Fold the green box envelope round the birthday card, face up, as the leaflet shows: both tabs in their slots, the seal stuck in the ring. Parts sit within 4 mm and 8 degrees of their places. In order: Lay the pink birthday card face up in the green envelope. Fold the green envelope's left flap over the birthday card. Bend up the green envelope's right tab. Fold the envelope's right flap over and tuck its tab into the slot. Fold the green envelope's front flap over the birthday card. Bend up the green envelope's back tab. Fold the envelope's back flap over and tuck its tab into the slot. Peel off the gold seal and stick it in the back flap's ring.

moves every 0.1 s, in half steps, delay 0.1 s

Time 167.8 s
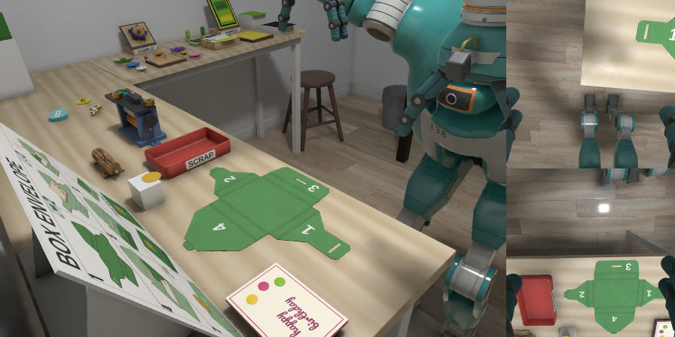C532 R520537443501600500569500427126t500425646i512574647m488574647e504505511 L558557355501600500431500572126t500575645i512426647m488426647e628511331

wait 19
B505498499
B517493497
B531487494
B541483492
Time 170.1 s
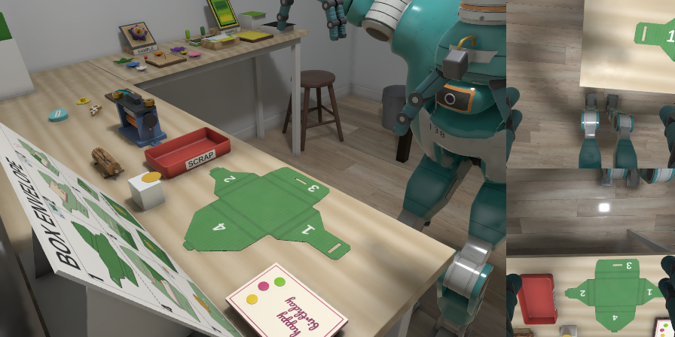C532 R516537443500600500568500427126t500425646i512574647m488574647e497505510 L554557354500600500431500573126t500575645i512426647m488426647e620511328

B545481491
B541483492
B529488495
B514495498
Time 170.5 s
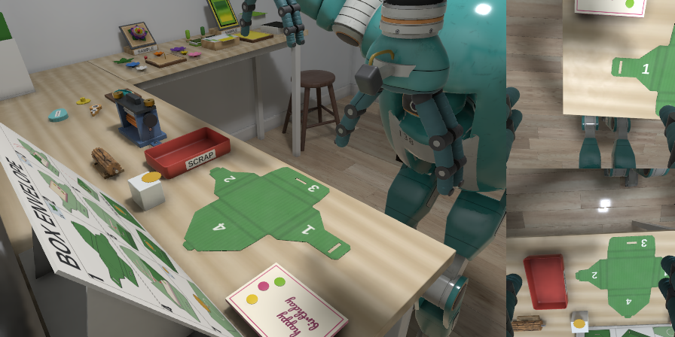C532 R497538438501600500566500425126t500425646i512574647m488574647e484505507 L533557349501600500433501574126t500575645i512426647m488426647e603511323

hold
hold
hold
hold
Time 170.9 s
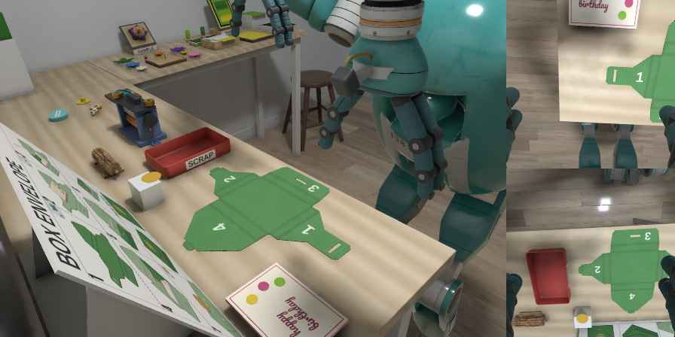C532 R495537438501600500566500425126t500425646i512574647m488574647e480505506 L530557348501600500433500575126t500575645i512426647m488426647e599511322

hold
hold
hold
R495522491498500498500t500506500i500494500m500494500 L489514492500474500500t500493500i500507500m500507500
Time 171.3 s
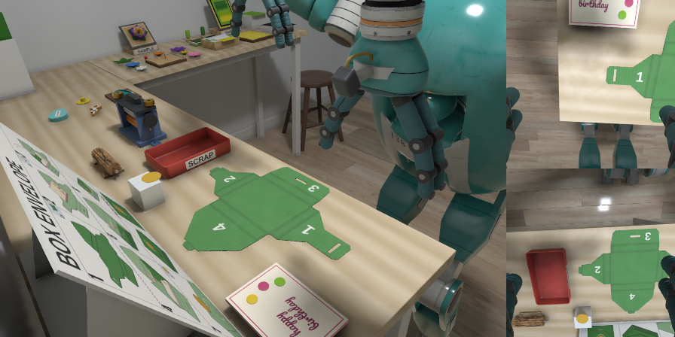C532 R494537438501600500566500425126t500425646i512574647m488574647e480505506 L530557348501600500433500575126t500575645i512426647m488426647e599511322

R487544480495500495500t500512500i500488500m500488500 L476528485500448500500t500491501i500505501m500505501
R484558472493500495500t500511500i500489500m500489500 L470534482500440500500t500493503i500505502m500505502
R484562470493500495500t500509499i500490499m500490499 L470532484500440500500t500500499i500502499m500502499
R484564470493500495500t500507500i500489500m500489500 L472532482500438500500t500499499i500503499m500503499
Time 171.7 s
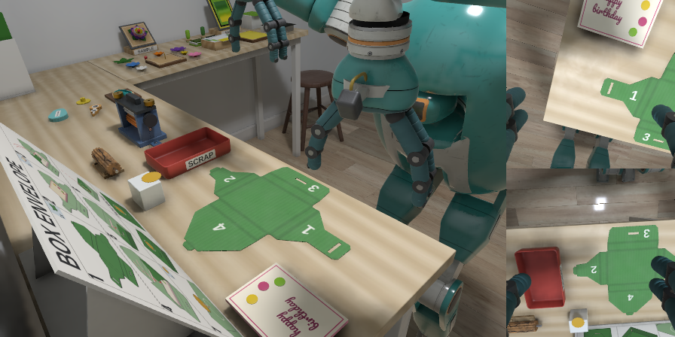C532 R492545434503600497566496425110t500436646i512563647m488563647e479508506 L526562345501600500414501552119t500567647i512431648m488431648e596513322

R482564469493500495500t500506500i500489500m500489500 L470532482500440502500t500500498e483504506
R482564471493500495500t500506500i500488500m500488500 L472532482500440502500t500497499i500503499m500503499
R484564472493500495500t500507499i500489497m500489497e493514495 L472530482500438500500t500498500i500502500m500502500
R484564470493498495500t500507500i500489493m500489493e493510495 L472532484500438500500t500487502i500510502m500510502
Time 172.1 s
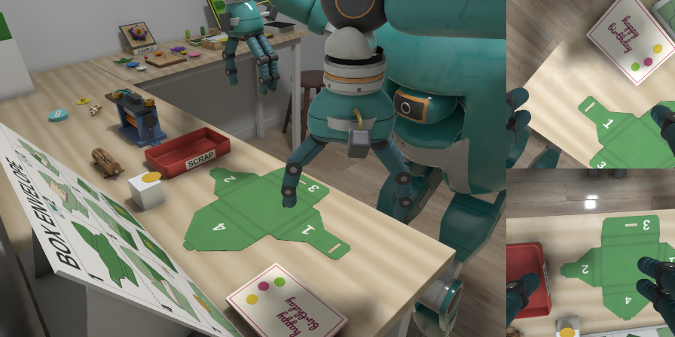C532 R489559427508599492566489425089t500444646i512550647m488550647e477512505 L519569342500600500400500508114t500566646i512435647m488435647e592515323

R482564469493498495500t500508500i500487487m500487487 L470532484500440502500t500499500i500501500m500501500
R482566469493500493500t500509498i500488487m500488487 L470534482500440502500t500496501i500505501m500505501
R482566469493500495500t500509494i500489491m500489491 L468536480500440500500t500505499i500497499m500497499
R484564470493500495500t500509491i500490496m500490496 L461546473500446500500t500503499
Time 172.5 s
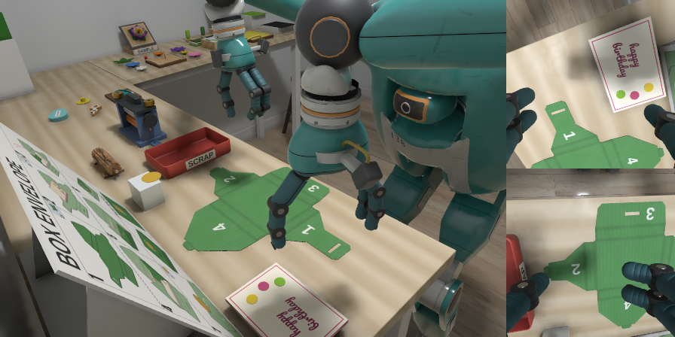C532 R485576419513598487565482427059t500455644i512531633m488531633e474517501 L512577337500600500410500457103t500561647i512440647m488440647e586518325

R484560472491500495500t500511487i500491499m500491499 L456554466500454500500
R485556474493500495500t500511489i500494499m500494499 L460552466500472500500
R487546478495500495500t500509493i500495499m500495499 L467542471
R494526487t500506498i500495500m500495500 L482524483
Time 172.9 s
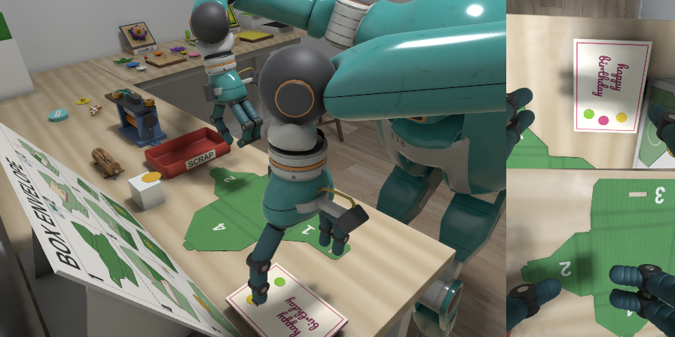C532 R482588413517597482565475428036t500469631i512522631m488522631e471521497 L503588330500600501425501433109t500564646i512438647m488438647e578525328

Rt500505500
Rt500505500i500497500m500497500
Rt500507500
hold
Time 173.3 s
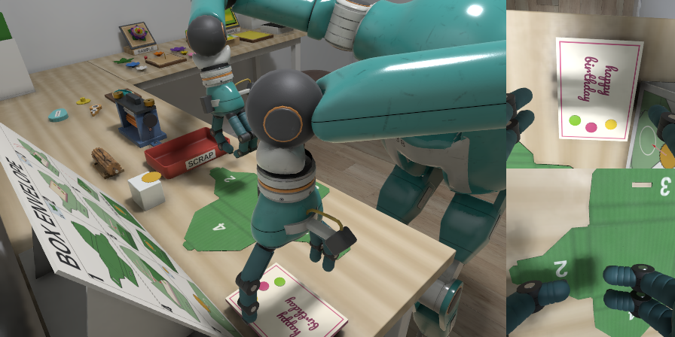C532 R481590412518597481564474428026t500475630i512518631m488518631e471522497 L502590329500600500425500434109t500564646i512438647m488438647e577526328

Rt500505500
R500500500t500500499i500498499m500498499 L498512500
Rt500502498i500496499m500496499 L496536497
Rt500501500i500499500m500499500 L496550497
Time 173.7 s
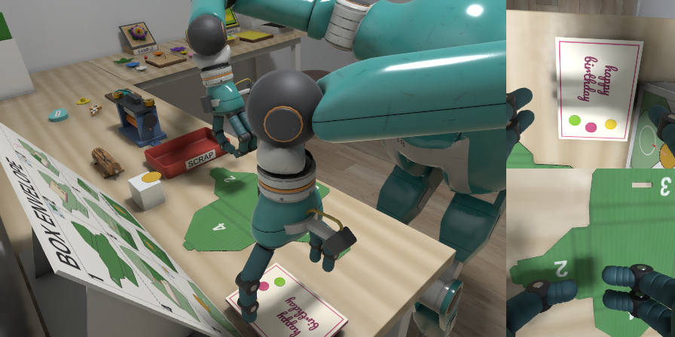C532 R481590412517597481564474428020t500480630i512517630m488517630e471522497 L502590329500600500425500434109t500564646i512438647m488438647e577527328

Ri500501501m500501501 L498546498
L496530497t500490500i500508500m500508500
L497512496t500486500i500512500m500512500
Ri500501500m500501500 L497502496i500512500m500512500
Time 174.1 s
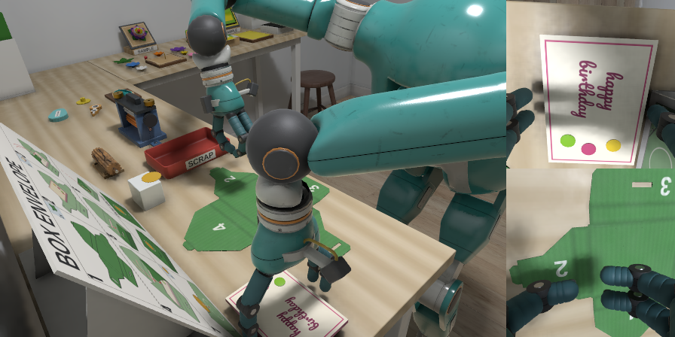C532 R481590412517597481564474428018t500481629i512516631m488516631e471522497 L501600329500600500425500434105t500562646i512439647m488439647e576531328

Lt500496500i500500499m500505500
Lt500502501i500502501m500502501
Lt500496501i500505501m500505501
Lt500491501i500509501m500508501
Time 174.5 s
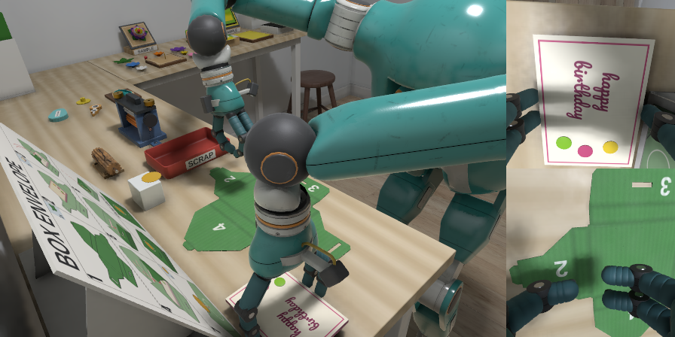C532 R481590412517597481564474428019t500481629i512517631m488517631e471522497 L501600328500600500425500434094t500557646i512445647m488446647e575532328

Lm500507500
Lt500488500i500510500m500510500
R496504503 L503488504
R489510511500502500500 L508466513
R488510513 L507456537e508466503
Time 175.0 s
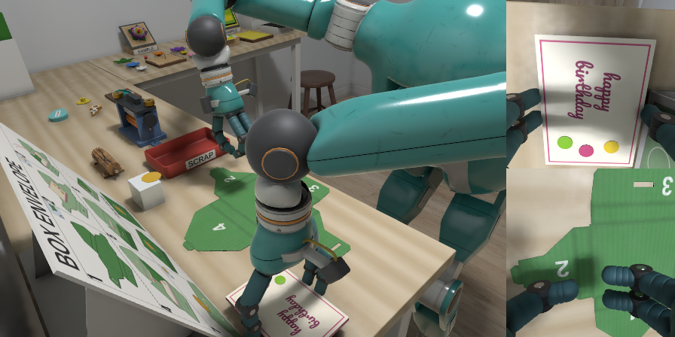C532 R480591413517597481564474428019t500481629i512517631m488517631e471522497 L501598329500600500425500434091t500556646i512447647m488448647e576531328

R495504507e503494506 L502464573e499464510
L495478598
L487490609
L485500611
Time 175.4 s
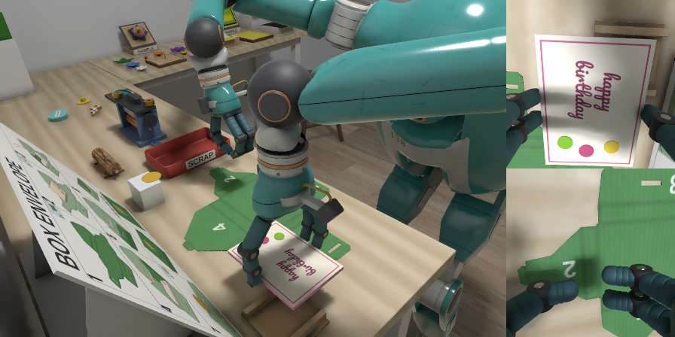C532 R479592414517597481564474427019t500481629i512517631m488517631e471521499 L501591345500600500425500434091t500556646i512448647m488448647e575524330

L485500613
L485500615
L485504611
L484512607502502500500
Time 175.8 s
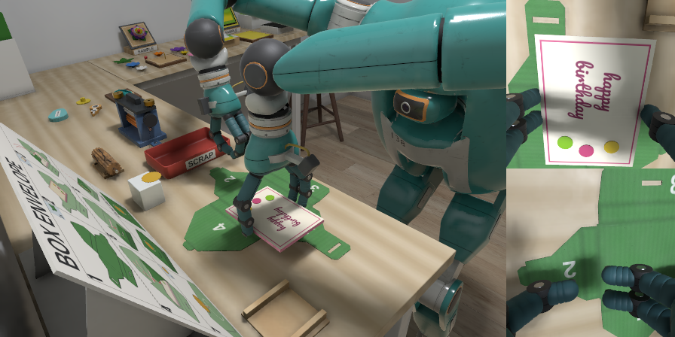C532 R479592414517597481564474427019t500481629i512517631m488517631e471521498 L498592370500600500425500434091t500556646i512448647m488448647e567523338

L483524601
L485530585
L488530561
L491524537
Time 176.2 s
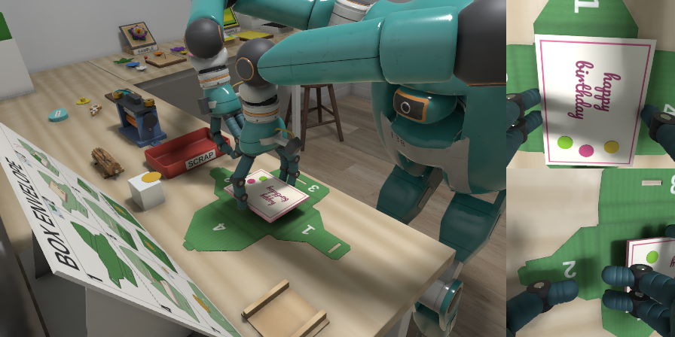C532 R479592414517597481564474427019t500481629i512517631m488517631e471521498 L495597390500600500425500434091t500556646i512448647m488448647e558525349

hold
L500502502
hold
hold
L500502498
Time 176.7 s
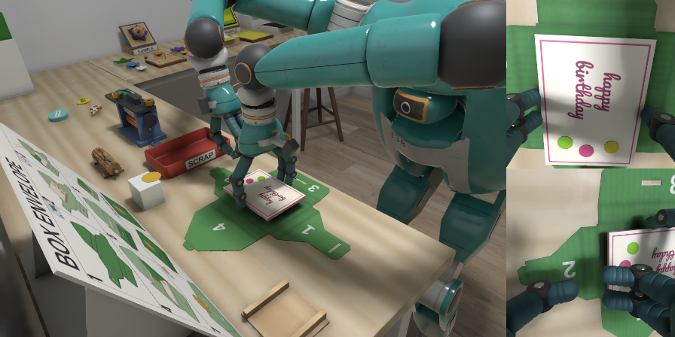C532 R479592414517597481564474427019t500481629i512517631m488517631e471521498 L494599394500600500425500434091t500556646i512448647m488448647e555527352

L500506498
L500508498
L502510498
L502510500
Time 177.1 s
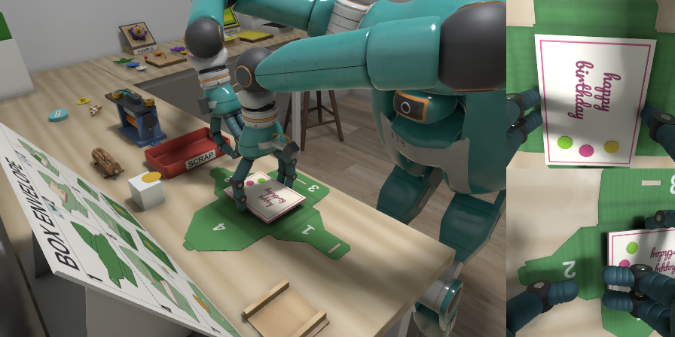C532 R479592414517597481564474427019t500481629i512517631m488517631e471521498 L494601393500600500425500434091t500556646i512448647m488448647e555527352

L500508500e500498502
L500506500
L500506500
L500508500
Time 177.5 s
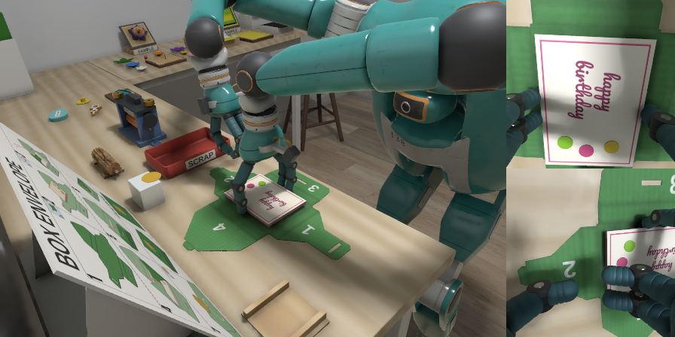C532 R479592414517597481564474427019t500481629i512517631m488517631e471521498 L494602393500600500425500434091t500556646i512448647m488448647e555527352

L500508500
L500500500
hold
hold
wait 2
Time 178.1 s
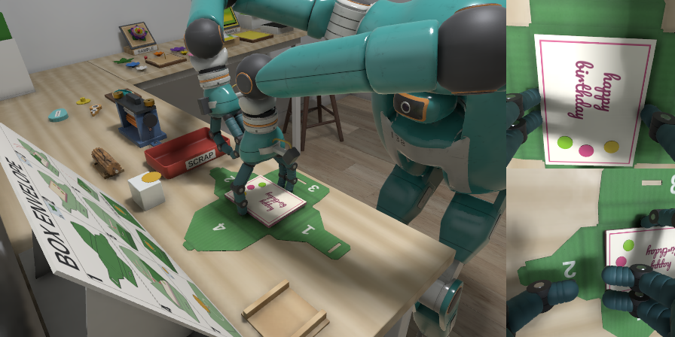C532 R479592414517597481564474427019t500481629i512517631m488517631e471521498 L494603393500600500425500434091t500556645i512447646m488448647e555528352

hold
Lt500491500i500507500m500507500
Lt500497500i500502500m500502500
Lt500501500i500499500m500499500
Lt500502500i500498500m500498500
Lt500503500i500497500m500497500
Lt500504500i500496500m500496500
Lt500503500i500495500m500495500
Lt500501500
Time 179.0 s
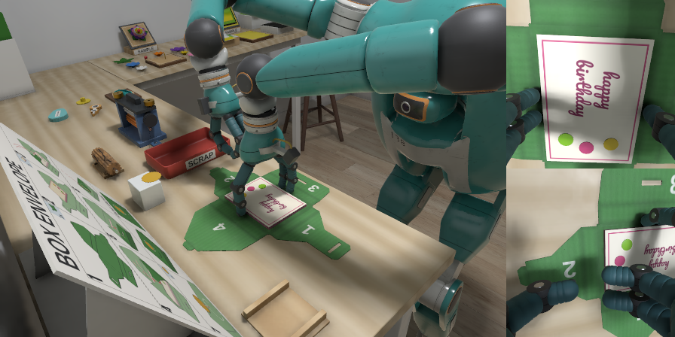C532 R479592414517597481564474427019t500481629i512517631m488517631e471521498 L494603393500600500425500434100t500561645i512443647m488444647e555528352

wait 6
L500504500t500503500i500497500m500497500
L500510500
L500512500t500502500
Li500498500m500498500
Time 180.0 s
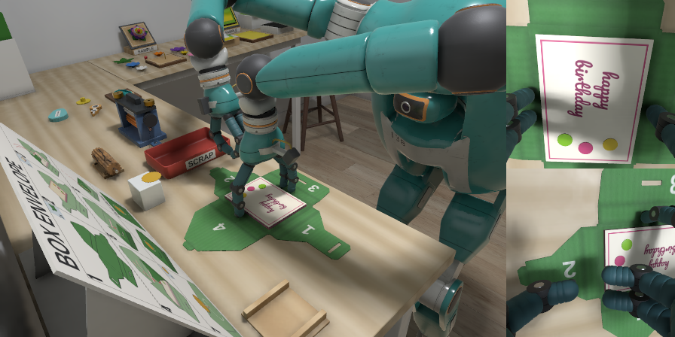C532 R479592414517597481564474427019t500481629i512517631m488517631e471521498 L494603393500600500425500434107t500563645i512439646m488439647e555528352

L502510502m500498500
L504508503i500498500m500497500
L512508502
L524508501i500497500
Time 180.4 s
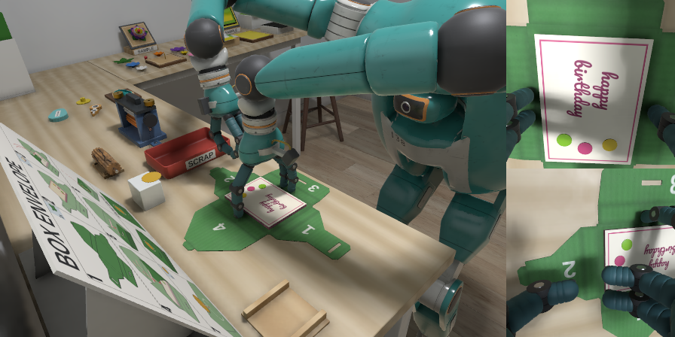C532 R479592414517597481564474427019t500481629i512517631m488517631e471521498 L494603393501600501425501434108t500564645i512439647m488438647e555528352

L534506501m500500499
L538506499m500501499
L538506499t500499501i500498500m500501500
L538506499
